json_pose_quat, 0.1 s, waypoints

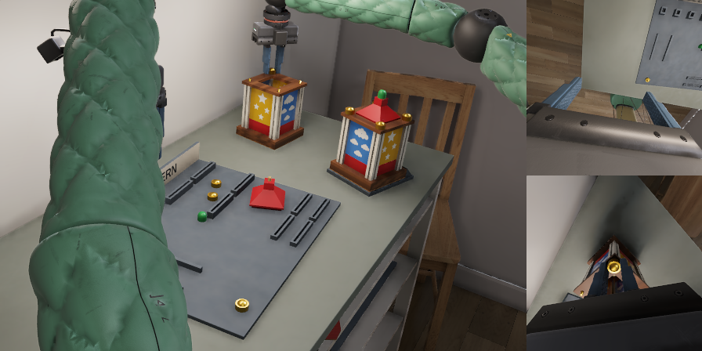R 984 -528 164, 0 0 -100, -61 -79 0, 22. L 686 362 341, 0 0 -100, 0 -100 0, 110. Base. Camera 216 852 709, 42 -77 -48, -85 -52 8
{"right": {"position": [0.984, -0.528, 0.164], "rotation": [0.002, 0.947, -0.322, 0.000], "gripper": 0.022}, "left": {"position": [0.686, 0.362, 0.341], "rotation": [0.001, -1.000, 0.000, 0.001], "gripper": 0.110}, "base": [0.000, 0.000, 0.000]}

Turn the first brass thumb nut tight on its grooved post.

{"right": {"position": [0.984, -0.528, 0.160], "rotation": [0.003, 0.933, -0.359, -0.001], "gripper": 0.012}, "left": {"position": [0.687, 0.362, 0.340]}, "base": [0.000, 0.000, -0.001]}
